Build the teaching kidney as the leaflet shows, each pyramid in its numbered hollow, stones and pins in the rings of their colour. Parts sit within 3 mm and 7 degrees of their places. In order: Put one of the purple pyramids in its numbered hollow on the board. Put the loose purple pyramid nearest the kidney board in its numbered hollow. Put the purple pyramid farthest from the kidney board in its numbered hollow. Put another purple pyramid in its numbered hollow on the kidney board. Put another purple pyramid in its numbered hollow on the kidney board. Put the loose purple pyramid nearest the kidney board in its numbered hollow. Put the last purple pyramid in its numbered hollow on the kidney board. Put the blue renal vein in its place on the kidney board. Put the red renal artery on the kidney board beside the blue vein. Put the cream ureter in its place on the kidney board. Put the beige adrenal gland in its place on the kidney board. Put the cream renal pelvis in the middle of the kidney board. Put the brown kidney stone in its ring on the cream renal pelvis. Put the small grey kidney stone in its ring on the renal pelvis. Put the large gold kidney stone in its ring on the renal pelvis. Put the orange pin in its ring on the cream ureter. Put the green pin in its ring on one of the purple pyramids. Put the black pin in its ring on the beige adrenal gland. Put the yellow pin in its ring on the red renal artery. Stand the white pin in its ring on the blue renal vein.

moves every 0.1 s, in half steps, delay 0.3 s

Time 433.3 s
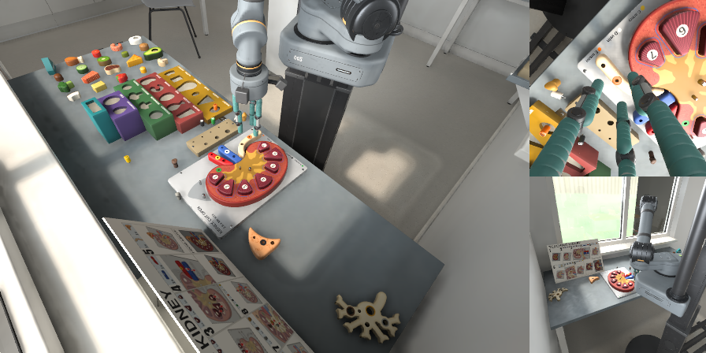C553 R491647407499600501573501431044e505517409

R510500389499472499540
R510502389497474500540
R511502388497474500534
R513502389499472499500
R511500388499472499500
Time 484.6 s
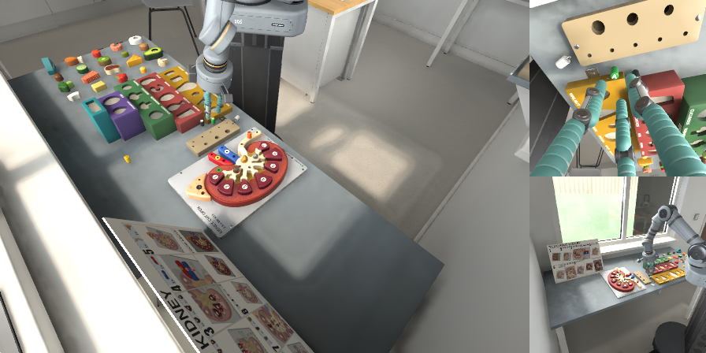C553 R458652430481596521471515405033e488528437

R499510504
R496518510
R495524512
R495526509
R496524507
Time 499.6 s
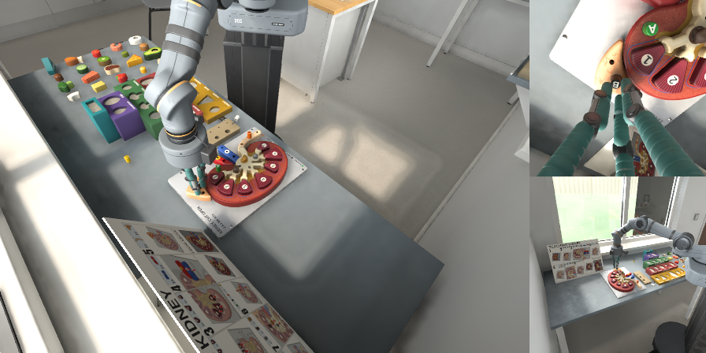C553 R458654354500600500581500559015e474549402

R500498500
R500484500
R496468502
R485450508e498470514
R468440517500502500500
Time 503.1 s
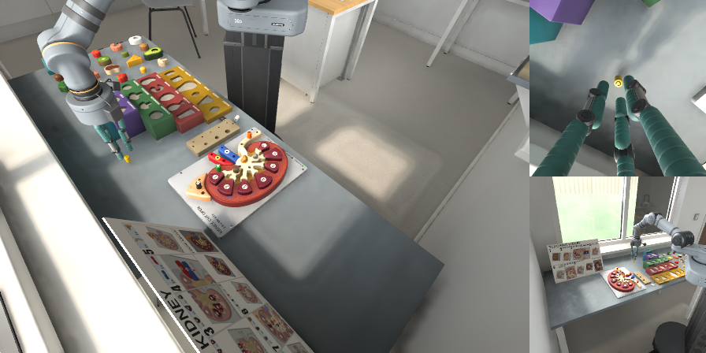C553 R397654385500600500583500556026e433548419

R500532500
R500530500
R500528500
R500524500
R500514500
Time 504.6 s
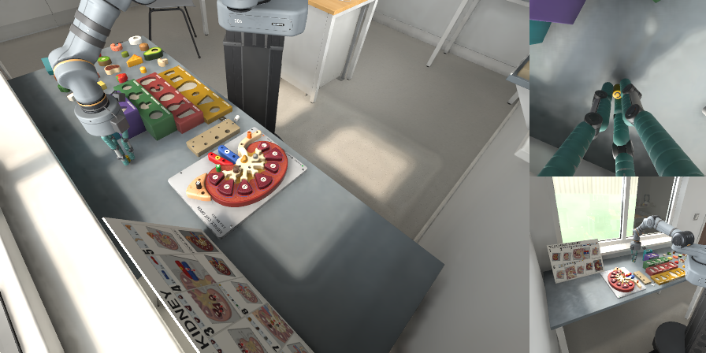C553 R398663385500600500583500556013e432554418

R501462499
R507430498
R518410501
R551422501501502501500
R585446500503506500500
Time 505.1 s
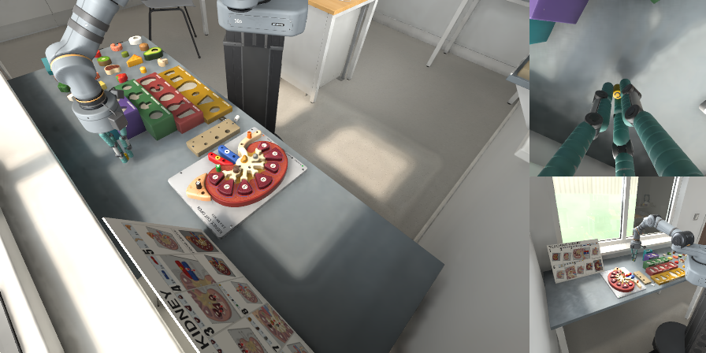C553 R398659385500600500583500556013e433551419

R609472500503506500500
R616492501501506499500e583464498
R616500501501506499500e586478498
R615500500501508499500e583480498
R615500500503508500500e578474496
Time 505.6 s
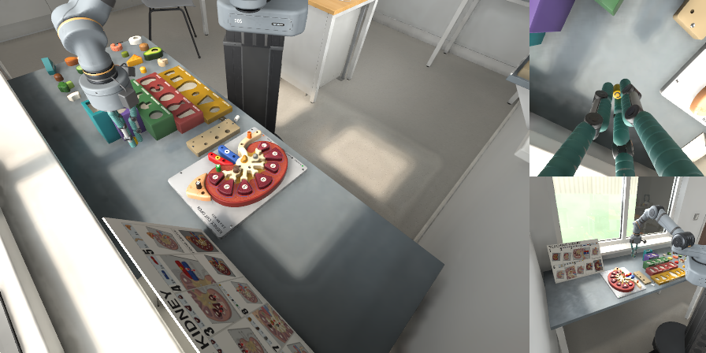C553 R413642385499600499585501553013e447533420

R615502500501506499500e575476499
R615500500501506499500e578486499
R610502502501506499500
R598518501500504500500
R575536499500504500500
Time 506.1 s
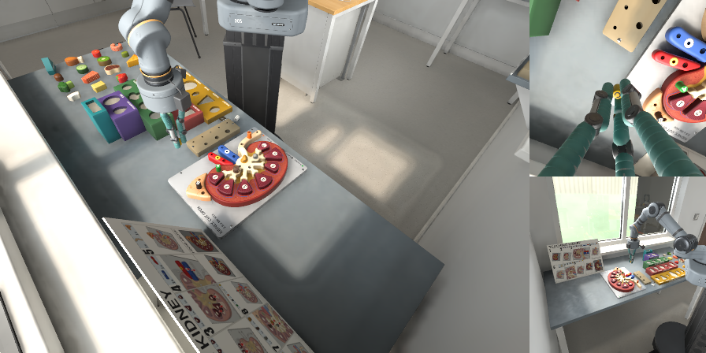C553 R444642385500600500588501548013e469527420

R542542498
R517536499
R503520500
R500506500
R499500501
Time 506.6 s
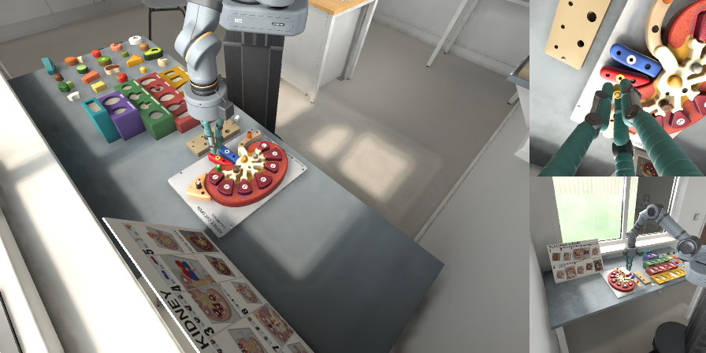C553 R467648385499600500590500544013e484528418

hold
R500502500
R500508500
R500514500
R500516500
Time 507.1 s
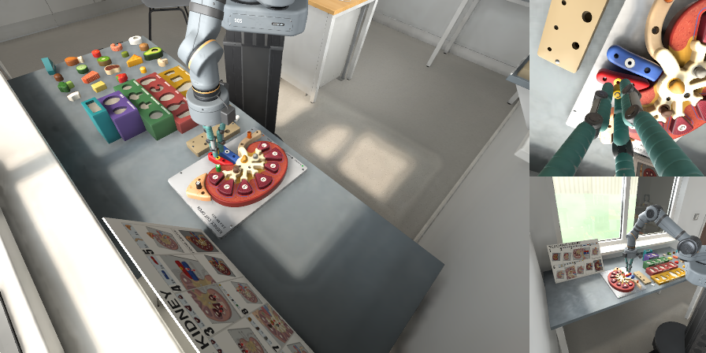C553 R467651385500600500590500544013e483530417

R500518500
R500516500
R500514500
hold
hold
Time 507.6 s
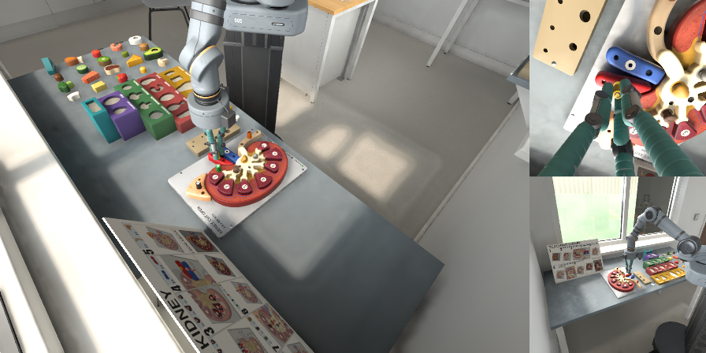C553 R467654385500600500590500544013e483532416

R500504500500500500511
hold
hold
hold
R500496500
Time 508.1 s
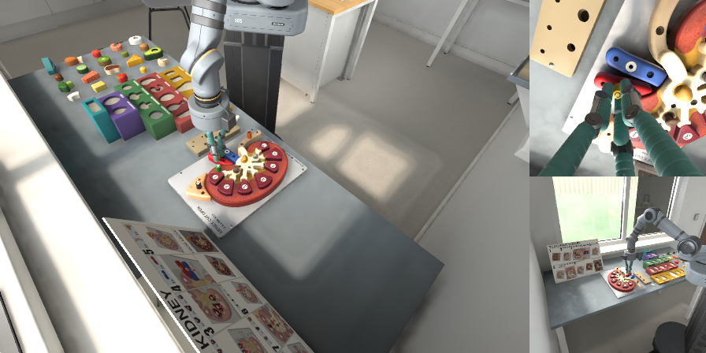C553 R467656385500600500590500544013e483533416

R500482500
R501466501500504500500
R502448510500516500500
R504436520501532499507
R505448530503552500500
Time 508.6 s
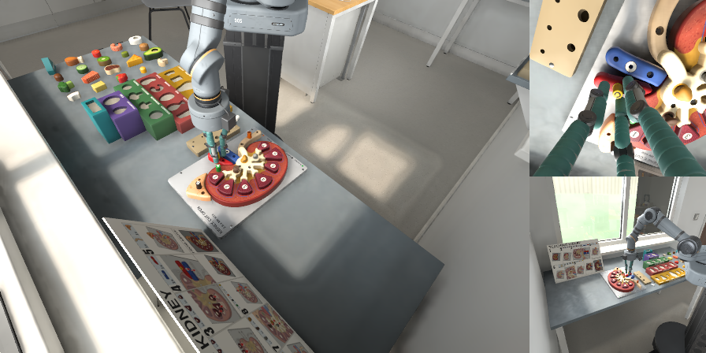C553 R467655385500600500590500544024e483533416

R508472538501568501500
R510490545501574501500
R510496545500576500500
R509500544501576499500
R507500542503576500500
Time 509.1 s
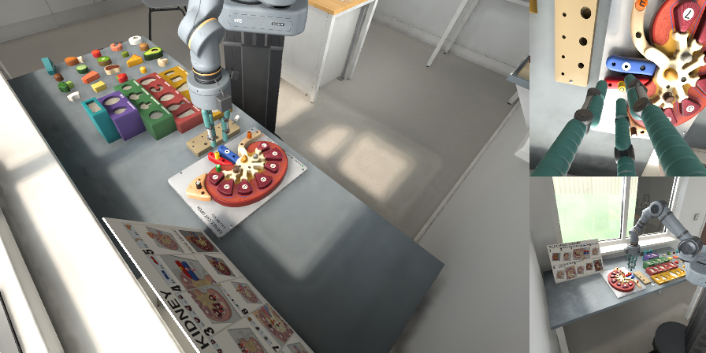C553 R469642391500600500600500509031e486522424

R509502544503576500500e512496531
R510500542501576501500e512496528
R510500542501576501500e509492525
R509500544501576501500
R509502544500576500500
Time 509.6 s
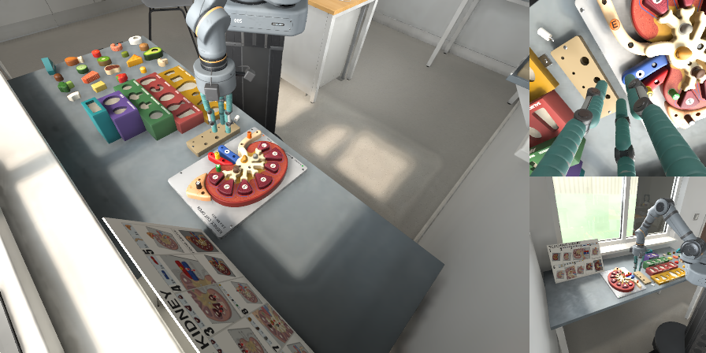C553 R471642403500600500581500442031e488519432

R509498544500576500500
R509498544501576501500
R509500544503576500500
R507502542503576500500
R509500544501576501500
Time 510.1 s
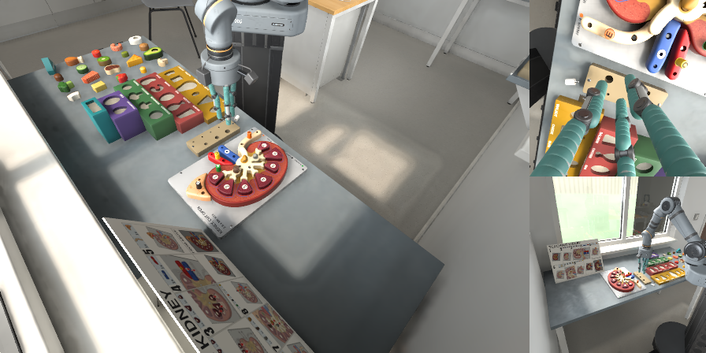C553 R473642414500600499524499403031e490517439

R509500544501574501500
R510500545500576500500
R509502544500576500500
R507506542503576500500e501502523
R510514542503574500500
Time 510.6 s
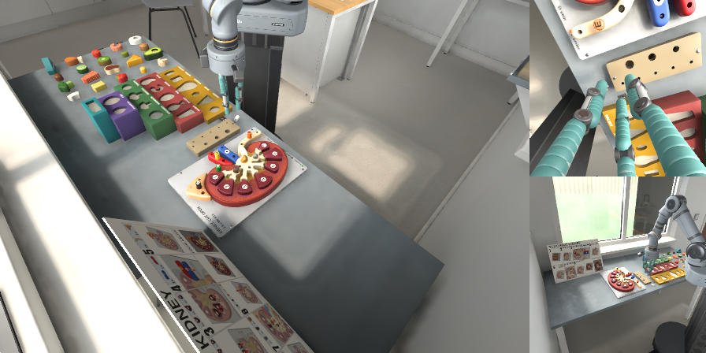C553 R476642426500600500456500410031e491514446

R510522542501574501500
R507540539501568501500
R505554532500556500500
R504550520500534500500
R502538507500514500500
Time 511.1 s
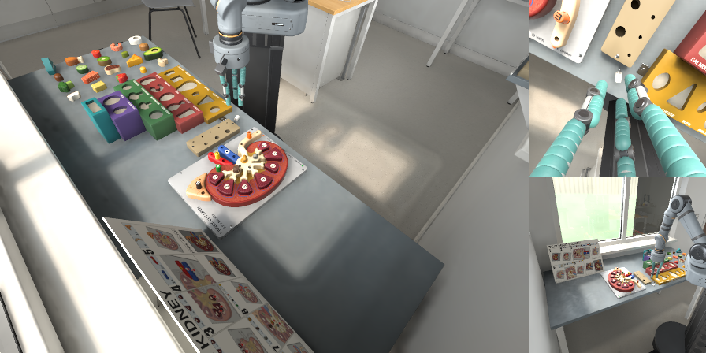C553 R478645437500600500408500460031e491515451

R501520501500504500500
hold
R499500501
hold
hold
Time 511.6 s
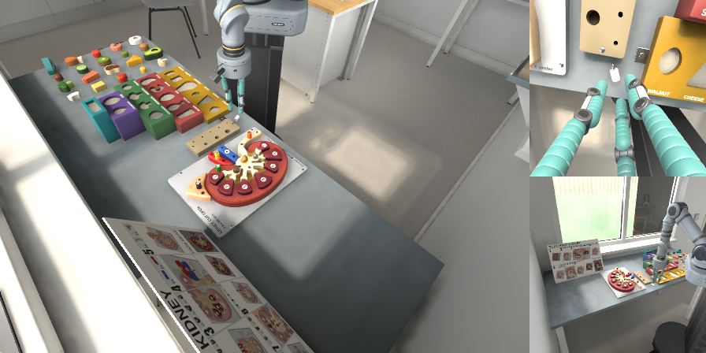C553 R479656442500600500401500488031e486523450

R504516501500502500500
R506530503500504500500
R504534501
R503532500
R501530501
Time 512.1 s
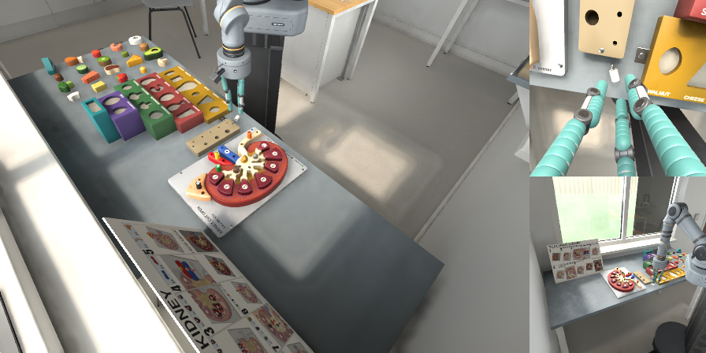C553 R479657442500600500401500488031e486525450

R501526501501502501480
R500516500e485512472
R499506499500500500500e490502488
Re494504500
hold
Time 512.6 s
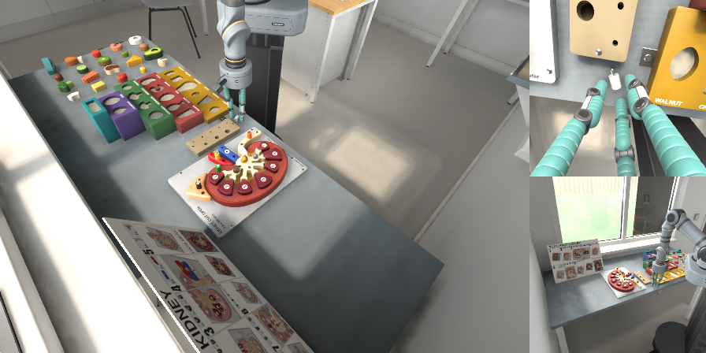C553 R480665443500600500401500490029e486533448

hold
R500500500
R500488500
R500470500
R499450499501498499500
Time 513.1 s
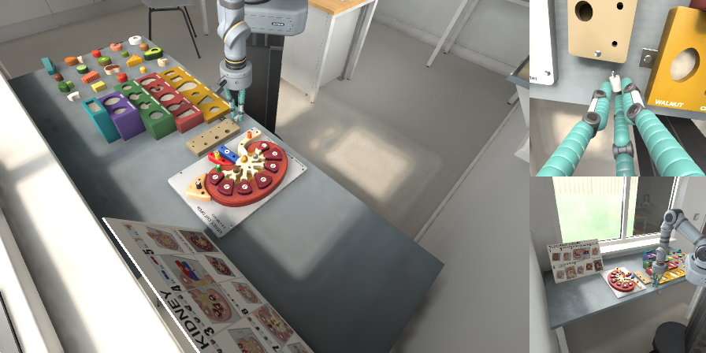C553 R480666442500600500401500490017e484533447

R498436496501496499500
R490428490508486497500
R474428484520468494500
R460438476528452493500
R449456469534444496500
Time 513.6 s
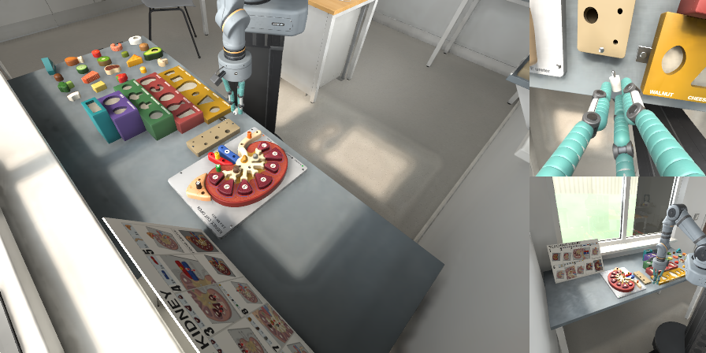C553 R480656442500600500401500489017e487524450

R445476468537440499500
R445490468535440503500
R445500468533440506500
R445508468533440509500
R446516467532442513500
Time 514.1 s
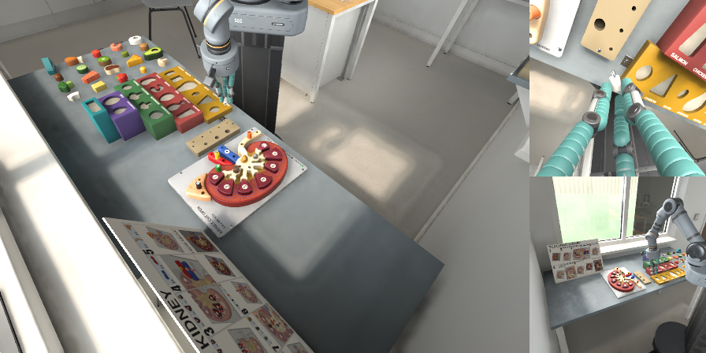C553 R470642436499597525414512451017e488519440

R451526468527448515500
R458534472522454515500
R467540480516464512500
R477544487510474510500
R484548491506482505500
